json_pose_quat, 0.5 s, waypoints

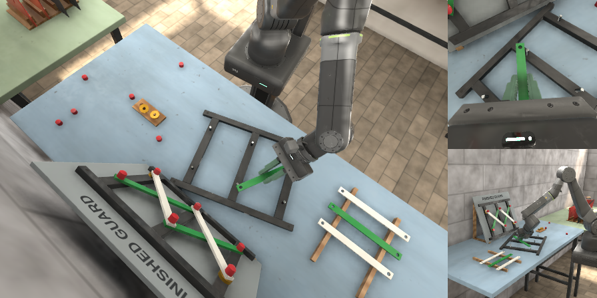R 535 232 904, 54 -38 -75, -57 -82 0, 18. Camera 794 208 1564, -37 -17 -91, -52 85 5
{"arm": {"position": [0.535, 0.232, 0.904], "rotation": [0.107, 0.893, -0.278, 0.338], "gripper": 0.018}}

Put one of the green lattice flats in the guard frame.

{"arm": {"position": [0.526, 0.220, 0.902], "rotation": [0.107, 0.891, -0.278, 0.343], "gripper": 0.000}}
